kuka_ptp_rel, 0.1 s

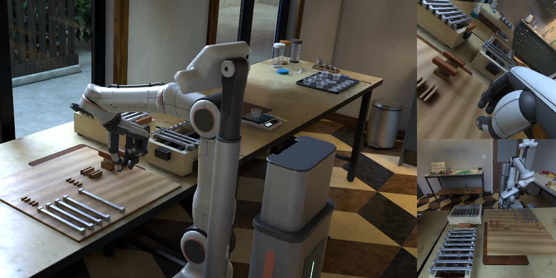R joints 2 -4 109 -67 94 71, 496 -153 109, 0 -2 -100, -3 -100 2, 15, tips 21 49 177, 34 84 178, 9 85 178, -14 57 94, -31 56 85. Torso joints 237. Base. Camera -575 1061 867, 49 -79 -38, -83 -55 8

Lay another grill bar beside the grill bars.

PTP_REL {A1 -3.07, A2 0.39, A3 0.52, A4 -0.25, A5 1.44, A6 2.32}
GRIP(14.4)
